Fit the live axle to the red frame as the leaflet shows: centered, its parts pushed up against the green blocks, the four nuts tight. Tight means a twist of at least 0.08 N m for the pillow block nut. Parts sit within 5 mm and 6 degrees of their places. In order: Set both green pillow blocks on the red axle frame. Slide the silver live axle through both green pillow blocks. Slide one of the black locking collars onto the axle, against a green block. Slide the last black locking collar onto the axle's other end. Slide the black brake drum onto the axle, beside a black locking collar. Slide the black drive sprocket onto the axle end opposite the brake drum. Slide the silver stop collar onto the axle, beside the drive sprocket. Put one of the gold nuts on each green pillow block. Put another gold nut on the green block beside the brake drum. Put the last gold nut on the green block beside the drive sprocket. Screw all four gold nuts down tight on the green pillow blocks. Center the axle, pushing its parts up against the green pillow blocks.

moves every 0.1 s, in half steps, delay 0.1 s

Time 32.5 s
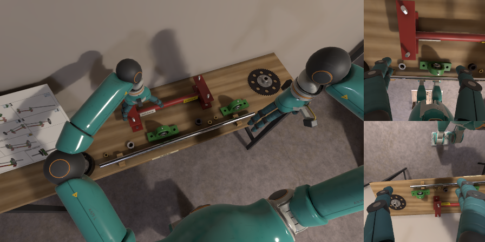C565 R571633314501600500405501468126t500425646i512574647m488574647e625600272 L461671341499600500595501533126t500575645i512426647m488426647e425625278

hold
L504500487
L513500464
L520500444
L526500428
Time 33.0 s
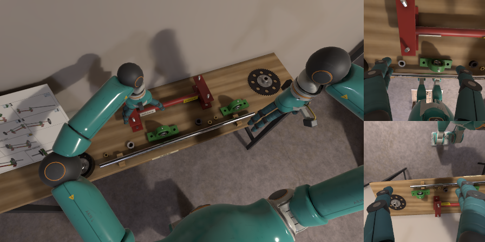C565 R571633314501600500405501468126t500425646i512574647m488574647e625600272 L464671335499600500595501533126t500575645i512426647m488426647e422625275

L523500432
L520500447
L511500469
L505500488
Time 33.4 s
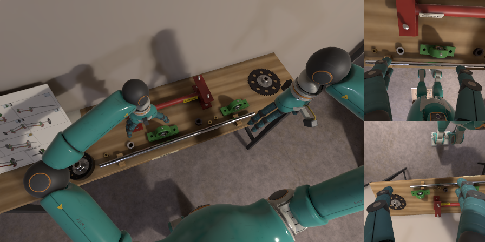C565 R571633314501600500405501468126t500425646i512574647m488574647e625600272 L468671324499600500595501533126t500575645i512426647m488426647e418623270

hold
hold
hold
B501498500
B504493501
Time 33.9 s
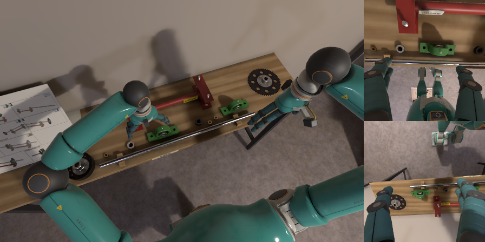C565 R571633314501600500405501468126t500425646i512574647m488574647e625600272 L468671323499600500595501533126t500575645i512426647m488426647e417623270

B508487502
B511480502
B514474502
B517470503
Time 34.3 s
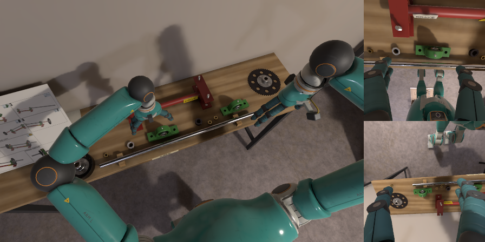C565 R575633320501600500406501467126t500425646i512574647m488574647e629600276 L472671328500600500594500533126t500575645i512426647m488426647e421623274

B519467504
B520465504
L500500500 B519465503
B518467503
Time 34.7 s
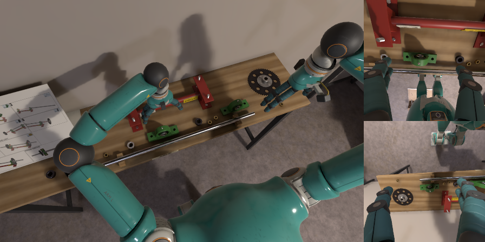C565 R586633335501600500406501466126t500425646i512574647m488574647e641600293 L484671342499600500594501534126t500575645i512426647m488426647e434623288

B517470503
B515474503
B512478503
B509484502
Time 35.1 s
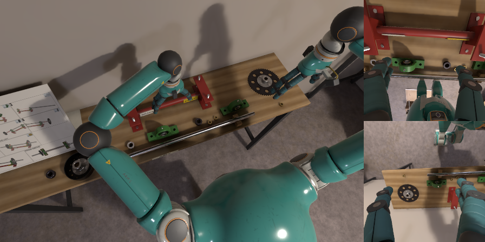C565 R594633344501600499406501465126t500425646i512574647m488574647e648600302 L491671350499600500594501535126t500575645i512426647m488426647e440623295

B505491501
hold
hold
hold
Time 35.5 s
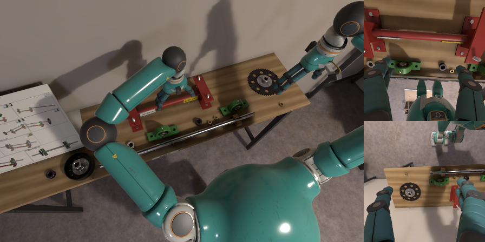C565 R596633347501600499406501465126t500425646i512574647m488574647e651600306 L493671353499600500594501535126t500575645i512426647m488426647e444623298

hold
hold
hold
R503500501
R508500503501500502500
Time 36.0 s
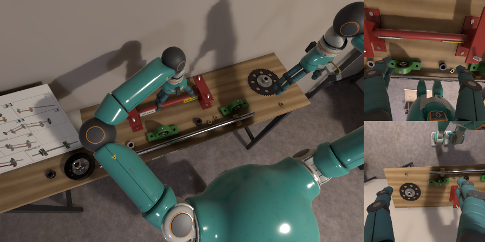C565 R596633347501600500406501465126t500425646i512574647m488574647e651600306 L493671353499600500594501535126t500575645i512426647m488426647e443623298

R514500506500498504500
R520502508501498506500e519512497
R523502510500496509500e524516494
R528504510501494511500e529522496
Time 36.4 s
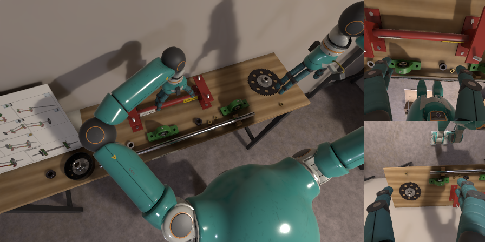C565 R598633348498600500407498464126t500425646i512574647m488574647e654602306 L493671353499600500594501535126t500575645i512426647m488426647e443623298

R532508515502494512500e534528500
R533512516502492512500e536532504
R533516519500490513500e536538508
R531520520500488513500e535542511
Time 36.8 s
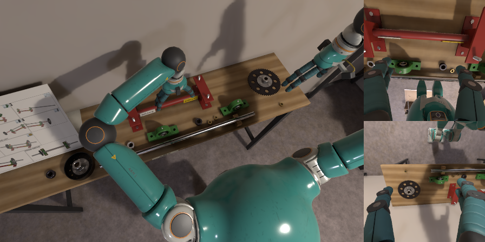C565 R604635351489599501409490459126t500425646i512574647m488574647e661608306 L493671353500600500594501535126t500575645i512426647m488426647e443623298

R527524522501484515500e535548515
R523530522501480515500e533550521
R516534526501478515500e528552528
R505536527501476515500e522552534
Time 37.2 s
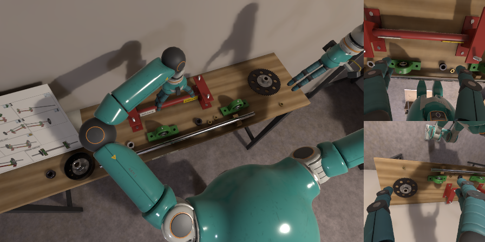C565 R610640356477597499416480449126t500425646i512574647m488574647e669618309 L493671353500600500594501535126t500575645i512426647m488426647e443623298

R495540525500472513500e514552540
R483540524501468511500e507552548
R474540523503464510500e499548555
R462538522503462510500e491542557
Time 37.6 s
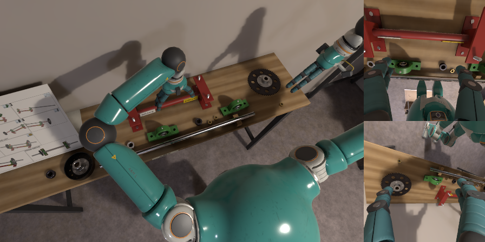C565 R608648361468595493432472433126t500425646i512574647m488574647e672629318 L493671353499600500594501535126t500575645i512426647m488426647e443623298

R451536519505460506500e482536557
R445532515506458503500e474526559
R440526511508456503500e467516558
R436522507509456500500e462508556
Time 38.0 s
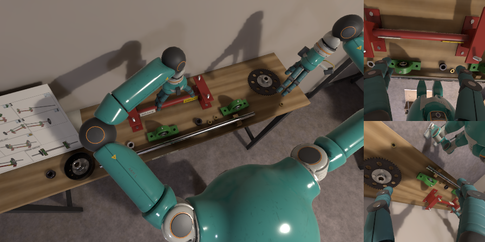C565 R597657365467593486460472413126t500425646i512574647m488574647e667638334 L493671353499600500594501535126t500575645i512426647m488426647e444623298

R436520502510456497500e456502554
R436514499513458495500e454490546
R437512497514460493500e452482541
R442508492514460493500e451480537
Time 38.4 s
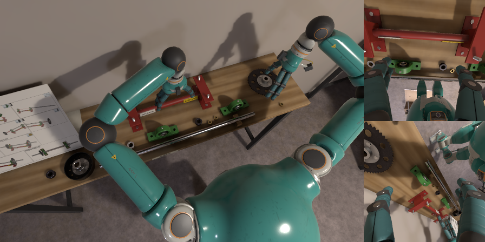C565 R585660366474595483486479403126t500425646i512574647m488574647e660637342 L493671353499600500594501535126t500575645i512426647m488426647e444623298

R446506492513462491500e450472530
R453504493515466490500e454472524
R460500492515470490500e456470519
R464500492512472489500e459466512
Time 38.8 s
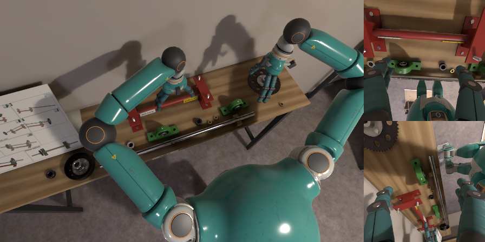C565 R574661364485598488513490401126t500425646i512574647m488574647e649632349 L493671353499600500594501535126t500575645i512426647m488426647e444623298

R469500493512476489500e463468508
R476500492511480490500e469472505
R481498494510482493500e474476502
R485496497510486493500e480480501
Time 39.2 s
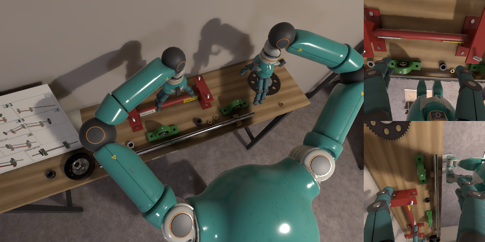C565 R567662363495600495530496405126t500425646i512574647m488574647e641625351 L493671353499600500594501535126t500575645i512426647m488426647e444623298

R489498497506490495500e483486502
R494500497503494496500e488492502
R497500499502496499500
hold
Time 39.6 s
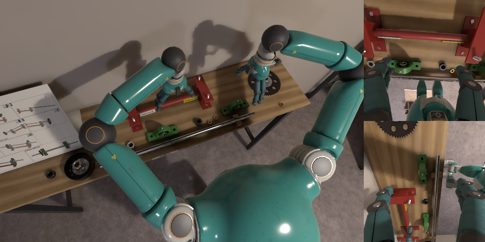C565 R565661362500600499538500408126t500425646i512574647m488574647e637622351 L493671353499600500594501535126t500575645i512426647m488426647e444623298

hold
hold
R500520500t500506500i500494500m500494500 L494498488500526500500t500493500i500507500m500507500
R500538500t500512500i500488500m500488500 L486498473500550500500t500488500i500512500m500512500
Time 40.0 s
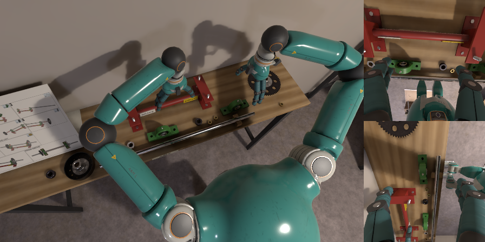C565 R565662362500600500539500408126t500426646i512572647m488572647e638623352 L492671352499600500596501529126t500574646i512427647m488427647e443624298

R500542500 L482498466500560500500t500488500i500512500m500512500
R500534500t500510499i500490499m500490499 L482498466500562500500t500490500i500511500m500511500
R500520500t500507500i500489500m500489500 L483498468500562500500t500493500i500511500m500511500
Rt500506500i500489500m500489500 L484498470500562500500t500495500i500511500m500511500e479504477
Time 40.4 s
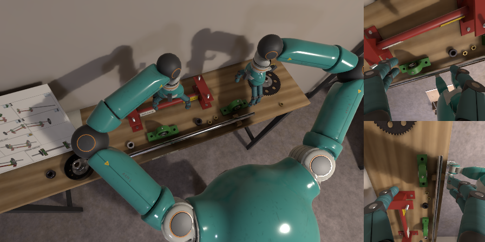C565 R565669362500600500539500408104t500439646i512560647m488560647e638625352 L489671346500600500599500489103t500561646i512441647m488441647e438625294

Rt500505500i500488500m500488500 L483498468500562500500t500495500i500511500m500511500e478506475
Rt500506500i500489500m500489500 L485498467500562500500t500494500i500511500m500511500e478508475
Rt500507500i500488500m500488500 L483500468498562501500t500493500i500511500m500511500e481506476
R500500500t500508500i500495500m500495500 L483498468498562501500t500492500i500510500m500510500
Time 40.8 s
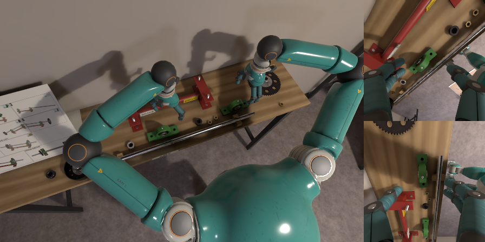C565 R565670362499600500539500408081t500447646i512544647m488544647e639625352 L485670338499600500581501441081t500553646i512456647m488456647e433627288

Rt500509500i500495500m500495500 L483498468500562500500t500491500i500505500m500505500
Rt500509500i500496500m500496500 L483498468500562500500t500491500i500503500m500503500
Rt500509500 L484498470500558500500t500491500
Rt500505499i500493499m500493499 L486498473500552500500t500500499i500504499m500504499
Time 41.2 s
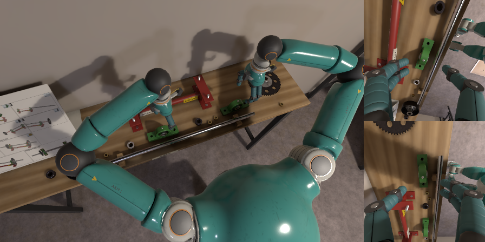C565 R565670362499600500539500408067t500456646i512540647m488540647e639625352 L482670332500600500551501414066t500544646i512461647m488461647e429629284

Rt500502500i500499500m500499500 L492498484499532498500t500489498i500512498m500512498
Rt500507499i500495499m500495499 Lt500497500i500502500m500502500
Rt500501500i500502500m500502500 L500500500498500501500t500486498i500507499m500507499
Lt500502501i500494501m500494501
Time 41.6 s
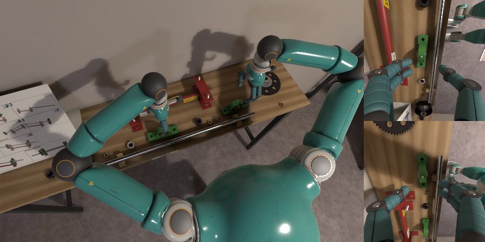C565 R565670362499600500539500408056t500462645i512535646m488535646e639625352 L481670329500600500534500406053t500537645i512467646m488467646e427631281

Lt500503500
Rt500499500
Lt500503500
hold
